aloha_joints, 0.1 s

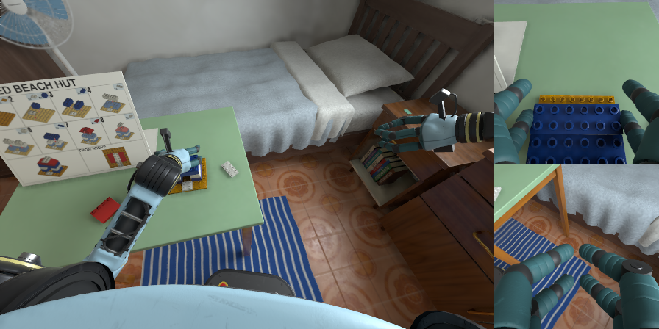R joints 17 50 9 103 86 -86 52, 515 -318 904, 45 59 -67, 79 -61 0, 4, tips 19 -10 131, 19 10 131, -19 11 131, -19 -11 131. L joints -8 25 -13 139 -10 -85 130, 460 260 801, 73 23 -65, 29 -96 -1, 90, tips 19 53 131, 19 -53 131, -19 -54 131, -19 54 131. Torso joints 571. Base. Camera 124 8 1261, 58 7 -81, 12 -99 0
[-0.146, 0.435, -0.233, 2.427, -0.172, -1.485, 2.273, 0.80, 0.019, 0.053, 0.131, 0.019, -0.053, 0.131, -0.019, -0.054, 0.131, -0.019, 0.054, 0.131, 0.302, 0.874, 0.157, 1.806, 1.506, -1.506, 0.905, 0.04, 0.019, -0.010, 0.131, 0.019, 0.010, 0.131, -0.019, 0.011, 0.131, -0.019, -0.011, 0.131, 0.571, 0.000, 0.000, 0.000]

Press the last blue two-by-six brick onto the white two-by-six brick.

[-0.148, 0.435, -0.232, 2.422, -0.172, -1.479, 2.274, 0.81, 0.019, 0.054, 0.131, 0.019, -0.053, 0.131, -0.019, -0.045, 0.131, -0.019, 0.045, 0.132, 0.304, 0.874, 0.155, 1.805, 1.506, -1.506, 0.905, 0.04, 0.019, -0.011, 0.131, 0.019, 0.010, 0.131, -0.019, 0.011, 0.131, -0.019, -0.011, 0.131, 0.571, 0.000, 0.000, 0.000]
